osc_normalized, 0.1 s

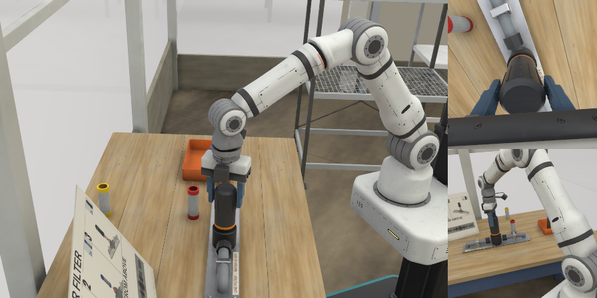R 638 11 946, -1 0 -100, -76 65 1, 61. Camera 1075 988 1676, -35 -80 -48, -92 39 3

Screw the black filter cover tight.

[0.000, 0.000, 0.000, 0.007, 0.001, 0.354, -0.11]
